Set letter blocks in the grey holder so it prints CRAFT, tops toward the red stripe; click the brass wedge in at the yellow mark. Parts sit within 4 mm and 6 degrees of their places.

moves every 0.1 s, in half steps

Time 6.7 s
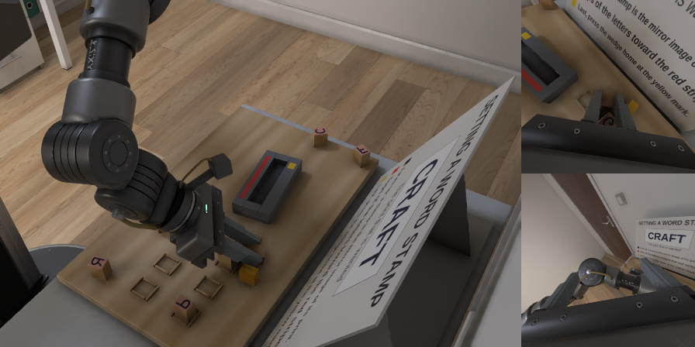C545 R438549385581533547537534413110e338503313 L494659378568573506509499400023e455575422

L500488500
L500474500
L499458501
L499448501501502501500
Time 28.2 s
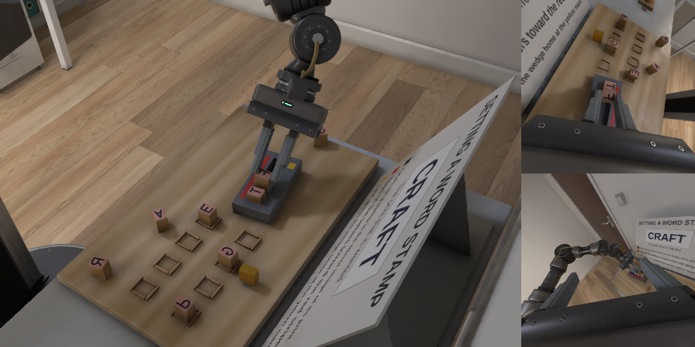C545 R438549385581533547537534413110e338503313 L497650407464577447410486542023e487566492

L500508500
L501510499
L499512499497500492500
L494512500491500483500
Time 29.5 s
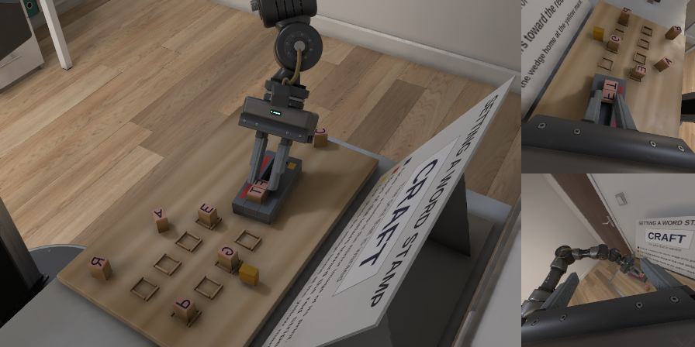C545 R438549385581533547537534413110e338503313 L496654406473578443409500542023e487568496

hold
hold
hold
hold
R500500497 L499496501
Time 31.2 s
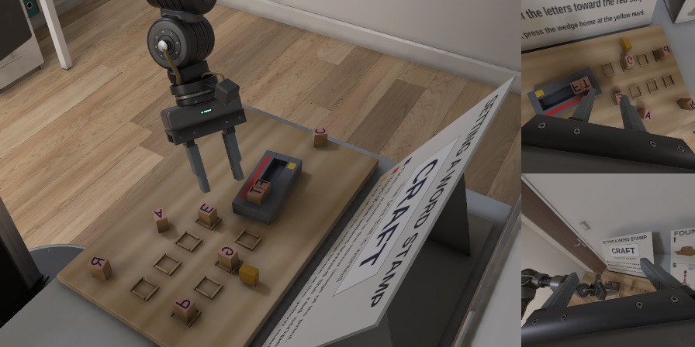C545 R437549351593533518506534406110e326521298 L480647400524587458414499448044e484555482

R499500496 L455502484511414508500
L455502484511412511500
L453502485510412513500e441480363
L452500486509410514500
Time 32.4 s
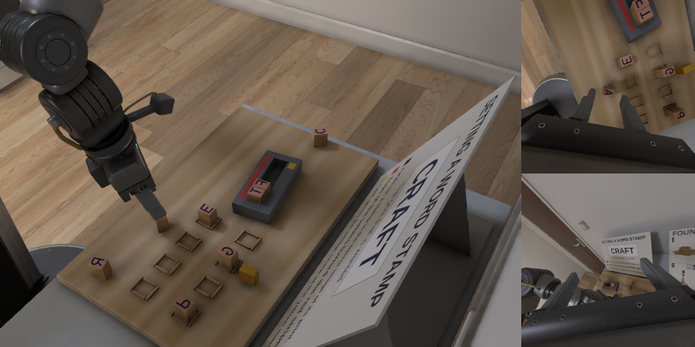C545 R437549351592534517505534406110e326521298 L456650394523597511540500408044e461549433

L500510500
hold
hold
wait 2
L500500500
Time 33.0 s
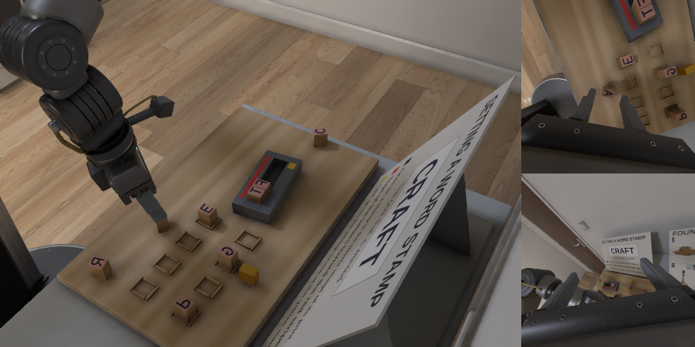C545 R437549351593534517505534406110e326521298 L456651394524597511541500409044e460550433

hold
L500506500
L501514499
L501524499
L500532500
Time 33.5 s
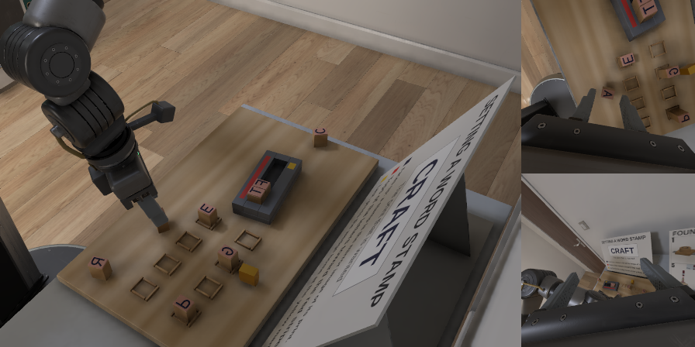C545 R437549351593534517505534406110e326521298 L457654394524597511541500409044e461552432

L499528501
L500520500
hold
hold
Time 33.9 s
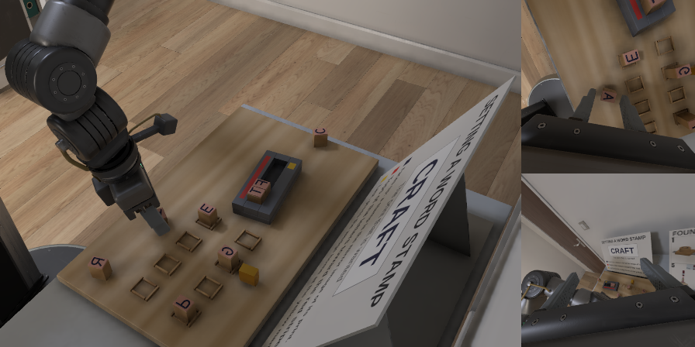C545 R437549351593534517505534406110e326521298 L457658394524597511541500409044e461556431

hold
hold
L500500500499500501460
L500500500499500501460
L499500501500500500460
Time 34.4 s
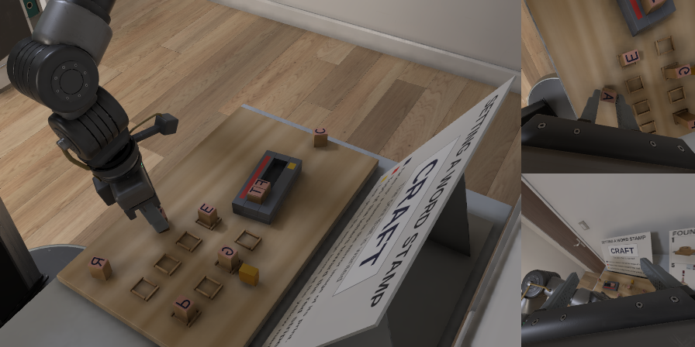C545 R437549351593534517505534406110e326521298 L457658394523597510541500409024e461556432

L499500501500500500471
hold
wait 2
L500494500
L500486500
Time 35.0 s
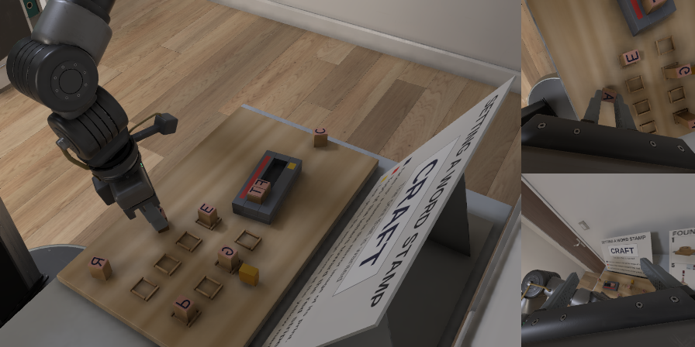C545 R437549351593534517505534406110e326521298 L456658394523597510541500409023e461556432

L501468501
L501452501500502500500
L506444503500510500500
L514448506499520499500e499450524
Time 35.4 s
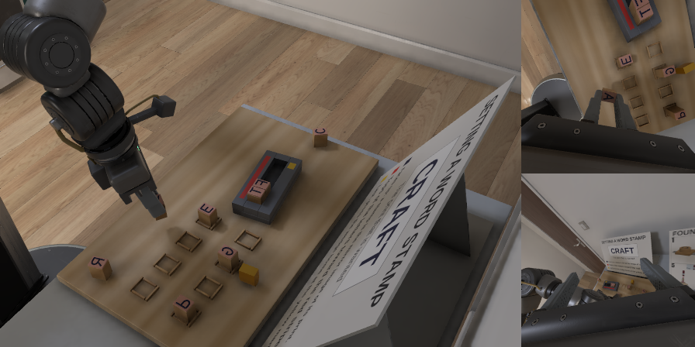C545 R437549351593534517505534406110e326521298 L457649394524597509538500407023e461549434

L527464510499540499500
L540480514497560500500
L551492519494574500500
L557498522494582500500
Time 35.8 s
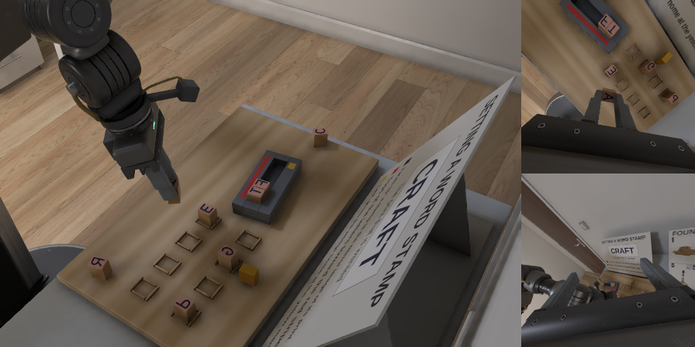C545 R437549351593534517505534406110e326521298 L465644396526597497499498400023e466542445

L554500522494586500500
L554500522494588503500e542498594
L554500522494588503500
L553500521494588503500
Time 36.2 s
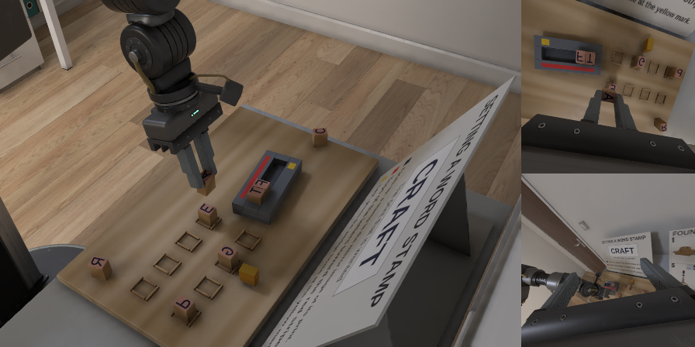C545 R437549351593534517505534406110e326521298 L476644401517597480441494420023e476542464

L550500524496588504500
L551498525496588504500
L550500524497588503500e516522549
L550500524497590503500e513526530
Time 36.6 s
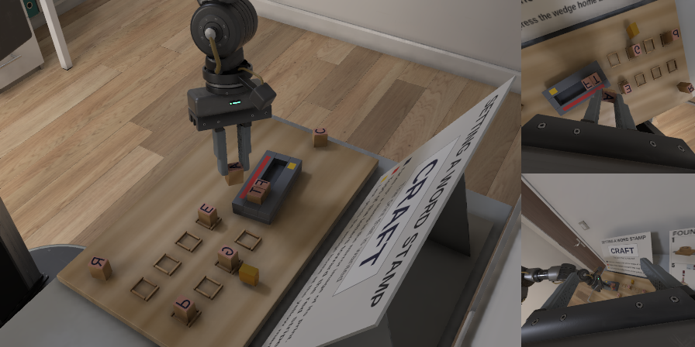C545 R437549351592534517505534406110e326521298 L487644405498596473405490471023e481545478

L548500525499586504500e510528507
L547500526500582503500e506524489
L538502524500568503500e503520475
L528504517500552503500e501518470
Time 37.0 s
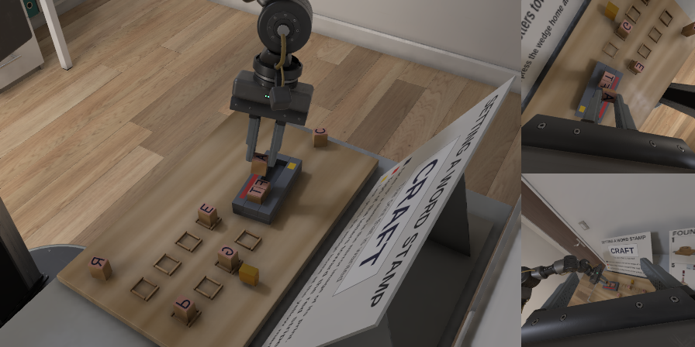C545 R437549351592534517505534406110e326521298 L497644410480596478405487527023e482550478

L516510510501532501500e501518476
L506522506501516499500
L501528501
L500528500
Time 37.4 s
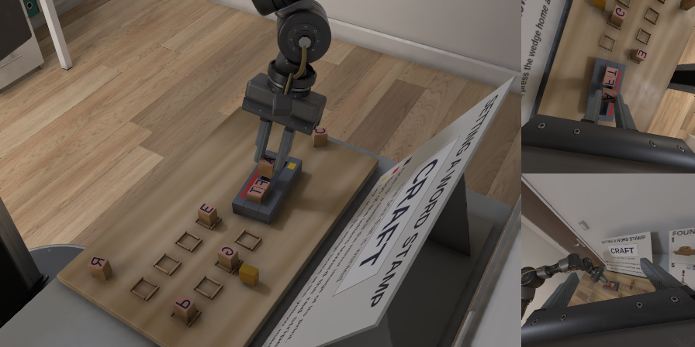C545 R437549351593534517505534406110e326521298 L499648412477596482410486542023e483554474

L500518500
L500508500
hold
hold
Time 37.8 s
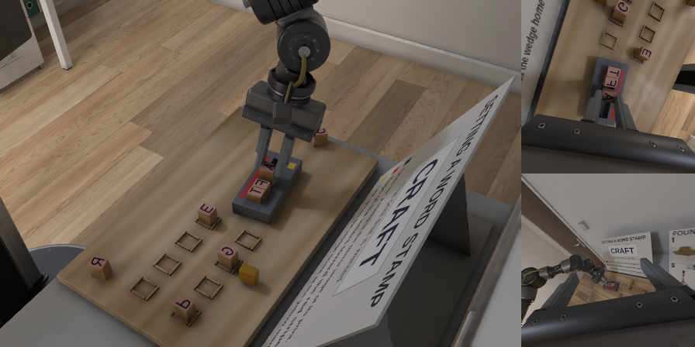C545 R437549351593534517505534406110e326521298 L499650412477596482410486542023e483556474

hold
L500502500
L500506500
L501510499
L501510499
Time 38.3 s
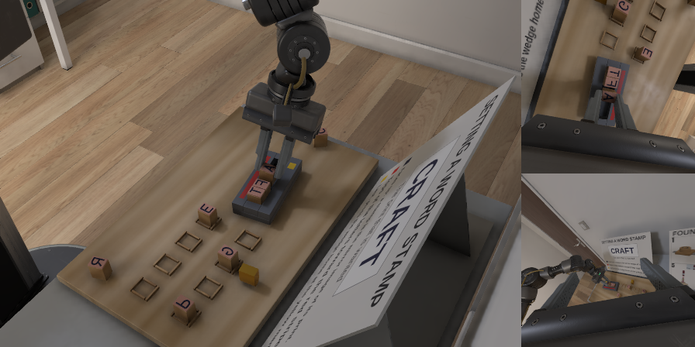C545 R437549351593534517505534406110e326521298 L499651411477596482410486542023e483557473

L499512499497500492500
L494514500491500483500
L494512500491500483500
L496510499493500487500
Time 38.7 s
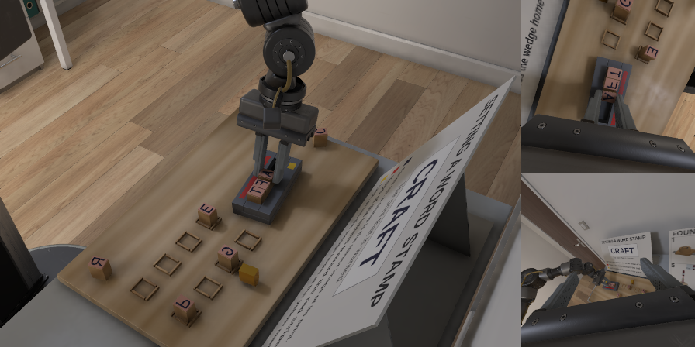C545 R437549351593534517505534406110e326521298 L499654411485596478409496542023e484557478

L497506494497500492500
L499504496
hold
hold
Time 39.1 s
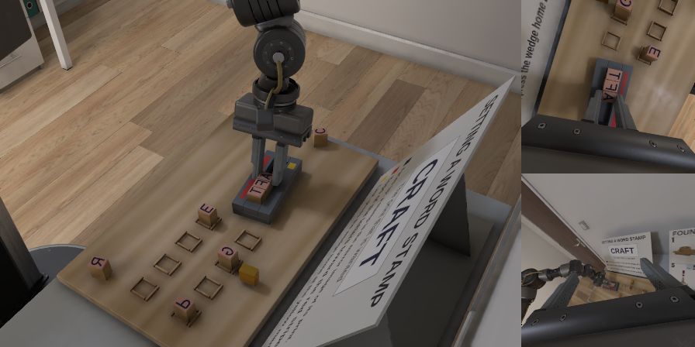C545 R437549351593534517505534406110e326521298 L498655411489597477409500542023e484558479

hold
L499502499500500500521
hold
hold
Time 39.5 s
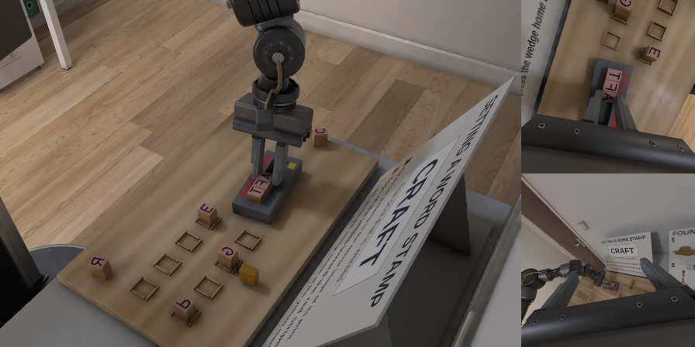C545 R437549351593534517505534406110e326521298 L498655411489597477409500542031e484558478

hold
hold
hold
L501498501
L501492501
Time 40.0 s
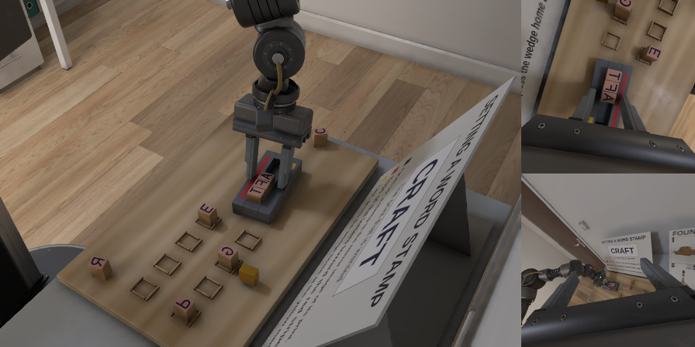C545 R437549351593534517505534406110e326521298 L498655411489597477409500542044e484558478

L500486500
L497474500499500501500
L494464497
L481468487496498501500
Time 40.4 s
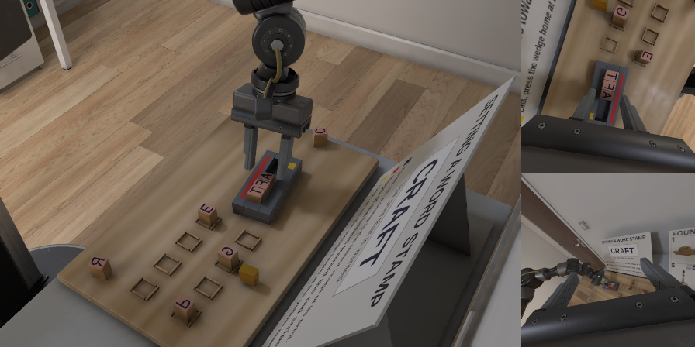C545 R437549351593534517505534406110e326521298 L497649410489596476409500542044e484555480

L463480475492498503500
L439492460486496506500
L419496446480494509500
L406498436476494510500
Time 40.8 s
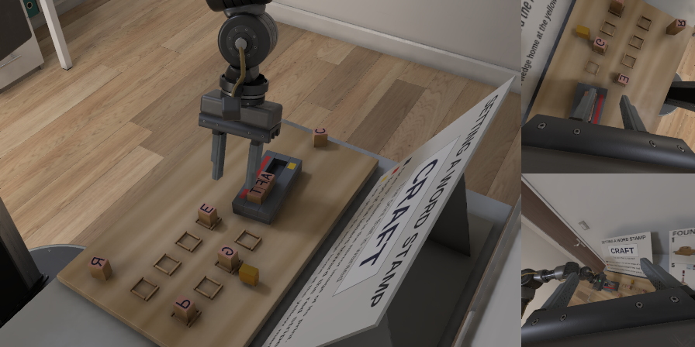C545 R437549351592534517505534406110e326521298 L483648401485592465408500539044e484556482

L403496433476492510500
L400496433476492510500e504530490
L396498432475494509500
L399498432475494509500
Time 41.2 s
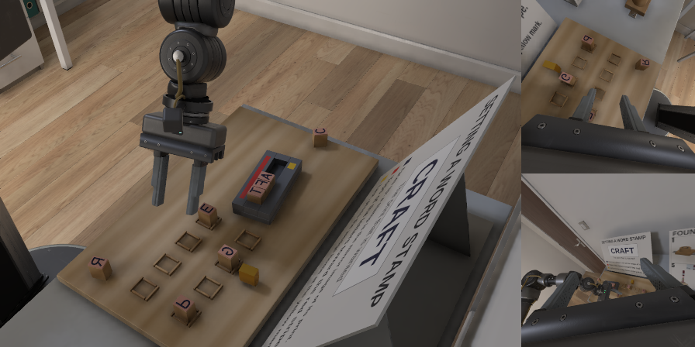C545 R437549351593534517505534406110e326521298 L462647387481584449406500534044e485563480

L399498432475492509500
L403498436476492507500
L413500443477494506500
L434502455482496504500e497540466
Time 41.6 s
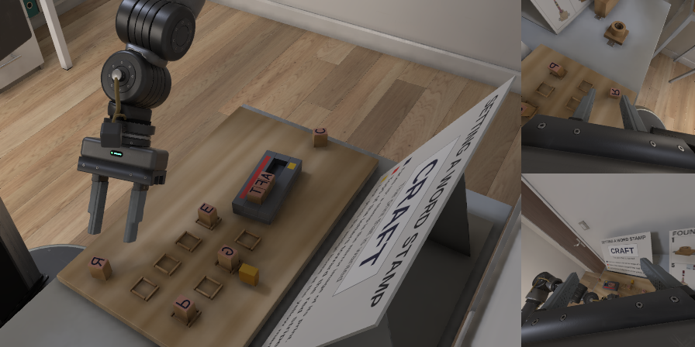C545 R437549351593534517505534406110e326521298 L442647375480573435404500529044e485573473

L456506471487496504500e496526476
L476510485e498522487
L490514496e499522496
L500512500e499512499
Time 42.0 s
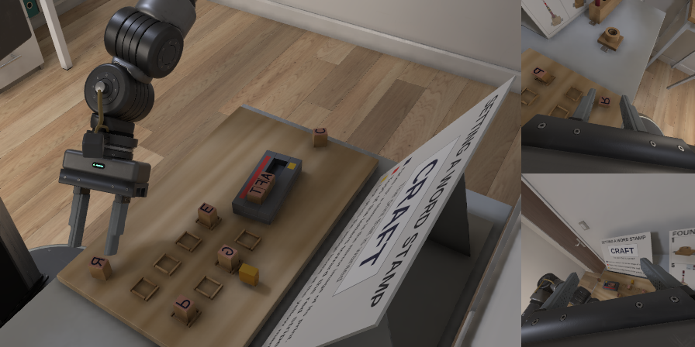C545 R437549351592534517505534406110e326521298 L438649372480570432404500528044e484578469

hold
hold
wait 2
L501508501
L500516500
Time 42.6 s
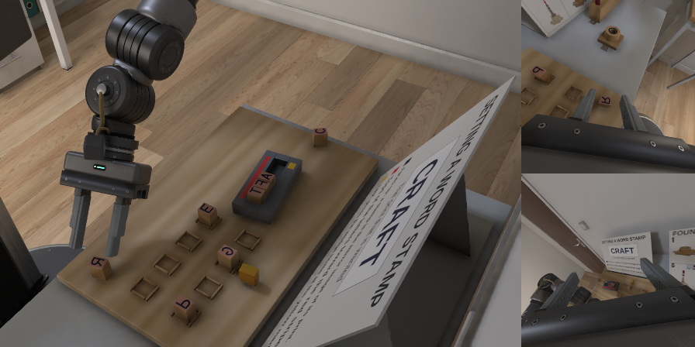C545 R437549351593534517505534406110e326521298 L438650372480570432404500528044e484579469

L500526500
L500530500
L500528500
L500520500
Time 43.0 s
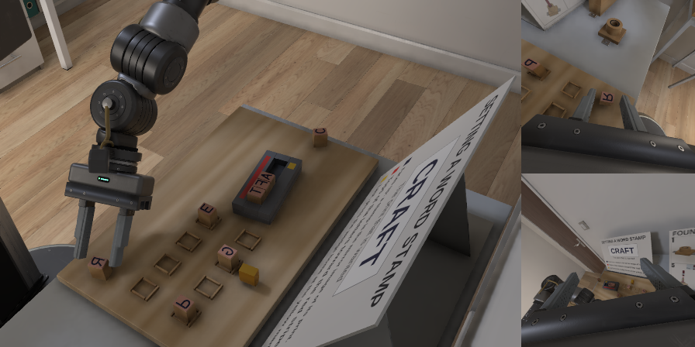C545 R437549351592534517505534406110e326521298 L438656372480570432404500528044e484584469

L500510500
hold
hold
L500500500500500500460
L500500500500500500460
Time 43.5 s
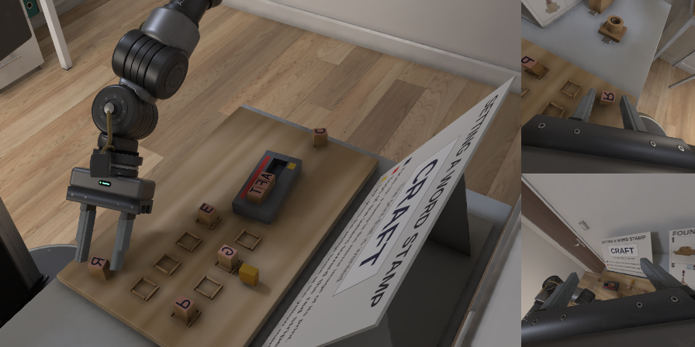C545 R437549351593534517505534406110e326521298 L438657372480570432404500528044e484585469

L500500500500500500460
L500500500500500500464
hold
hold
L501498501
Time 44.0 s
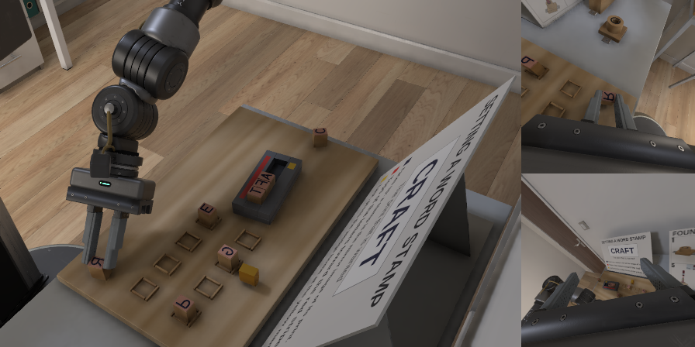C545 R437549351593534517505534406110e326521298 L438657372480570432404500528023e483585469

L501492501
L500482500
L499466501
L500452503
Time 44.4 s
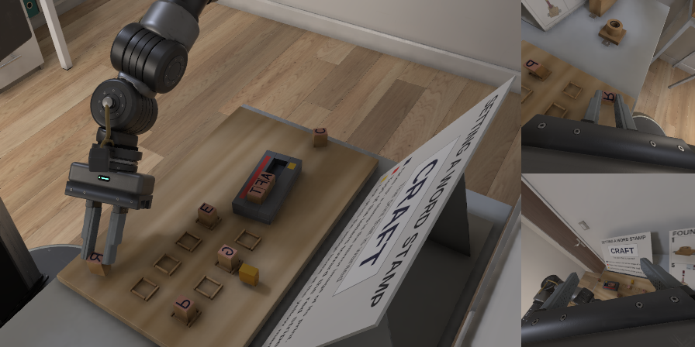C545 R437549351593534517505534406110e326521298 L438654372480570432404500528023e484582469

L511446508500502500500
L526450520
L551462536500504503500e511464558
L576482554500506506500e512476585
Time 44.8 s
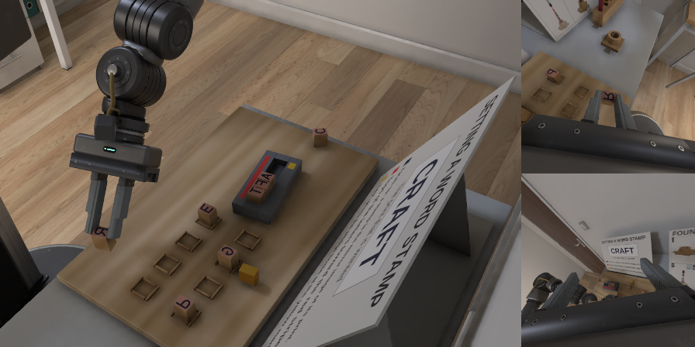C545 R437549351593534517505534406110e326521298 L444643376478570432404499530023e486573476

L594494567501506507500
L603498572501508507500
L604500577501508507500
L603502575503508506500
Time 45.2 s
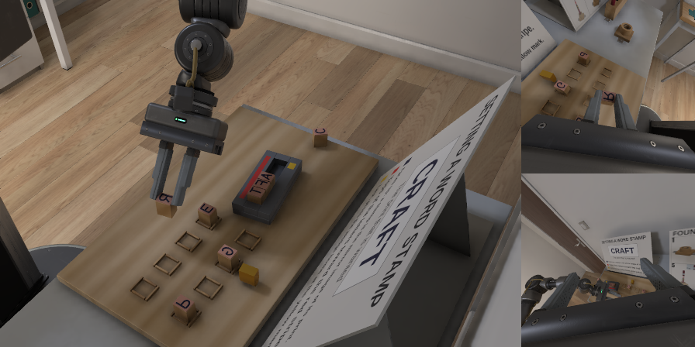C545 R437549351592534517505534406110e326521298 L465643390471569434406494535023e487572495

L604500574503506506500
L605500575503506506500
L601502574503508506500e496482524
L595502568503508506500e499486510
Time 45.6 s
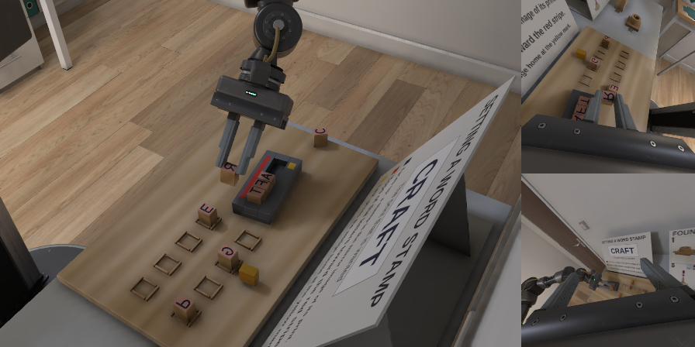C545 R437549351593534517505534406110e326521298 L487643406465569437409489539023e486570505

L580500556503506506500e501490501
L557504542
L533512524501502501500
L513524510
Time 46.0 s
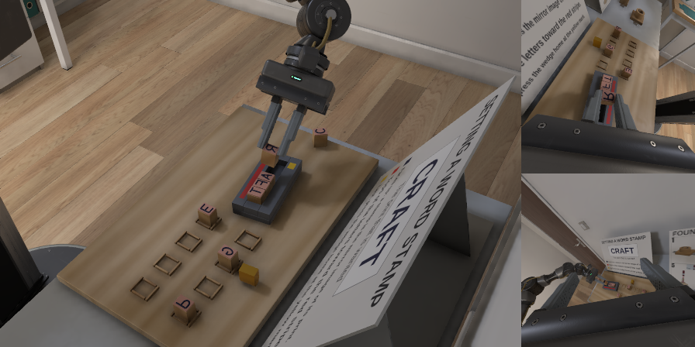C545 R437549351593534517505534406110e326521298 L501644415461569439410486542023e486569504

L501530501
L500526500
L500516500
L500508500
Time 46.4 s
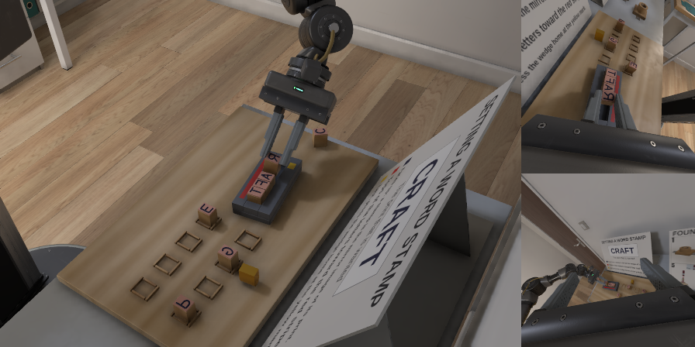C545 R437549351592534517505534406110e326521298 L501649415461569439410486542023e487572503

hold
hold
hold
L499502499
L499506499
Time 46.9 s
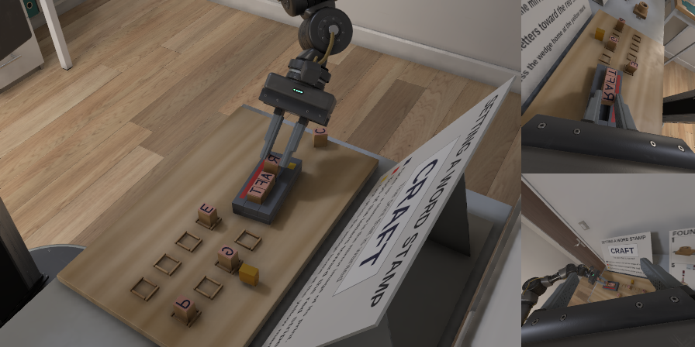C545 R437549351593534517505534406110e326521298 L501650415461569439410486542023e487573503

L501508499
L501510499
L499512499497500492500
L494514500493500482500
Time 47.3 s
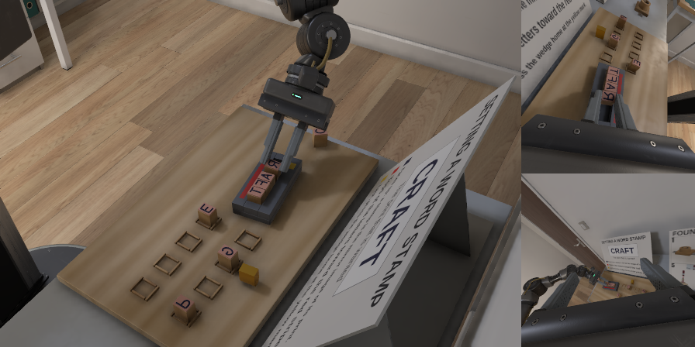C545 R437549351592534517505534406110e326521298 L501652414464570438410490542023e487574503

L494512500491500480500
L496510499493500487500
L497506494496500493500
L499504496
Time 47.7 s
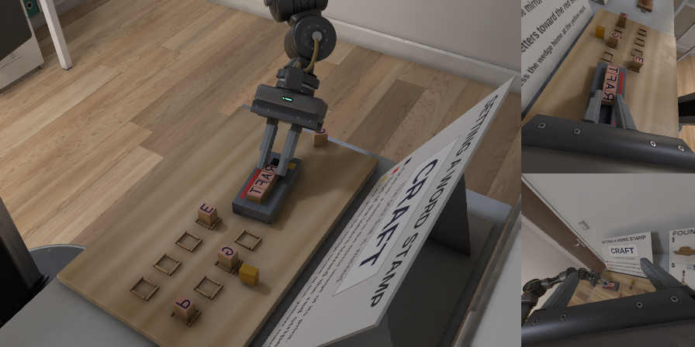C545 R437549351592534517505534406110e326521298 L500654414469570435410500543023e486575507

hold
hold
hold
L500500500500500500521
hold
